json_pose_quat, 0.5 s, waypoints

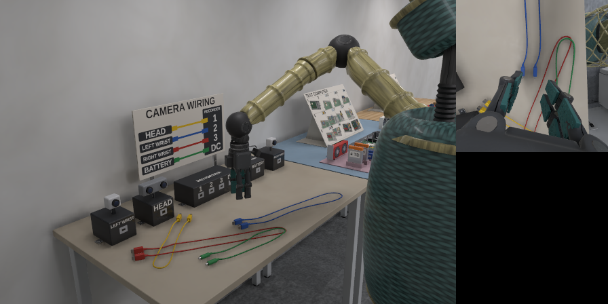R 639 -3 960, -1 1 -100, -84 55 1, 47. Base. Camera -121 969 1485, 61 -73 -30, -77 -63 -3
{"arm": {"position": [0.639, -0.003, 0.960], "rotation": [0.003, 0.476, -0.879, -0.005], "gripper": 0.047}, "base": [0.000, 0.000, 0.000]}

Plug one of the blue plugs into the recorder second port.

{"arm": {"position": [0.663, -0.032, 0.884], "rotation": [0.009, 0.557, -0.830, -0.016]}}
